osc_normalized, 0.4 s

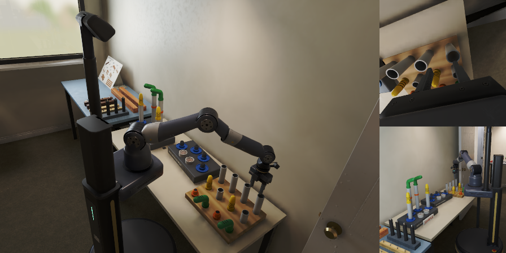R 401 -543 193, 0 1 -100, -25 -97 -1, 52. Base. Camera -616 -822 1085, 70 52 -49, 63 -77 8

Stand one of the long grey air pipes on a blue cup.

[0.026, -0.173, -0.058, -0.005, 0.008, 0.012, 0.06, 0.000, 0.000, 0.000]
